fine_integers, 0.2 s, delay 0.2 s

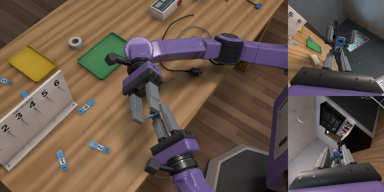R 509 207 1105, -38 91 18, 62 39 -68, 40. L 482 174 1061, 60 -80 7, -62 -40 67, 19. Base. Camera 412 506 1669, 17 -51 -85, -95 -31 0
50882,20735,110508,-11525,-7979,-3393,4040,48230,17397,106119,16114,-1527,11687,1942,0,0,0

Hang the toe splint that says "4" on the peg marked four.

51434,19411,110293,-11492,-8055,-3446,8032,48421,17505,106105,16083,-1519,11705,117,3,1,-3
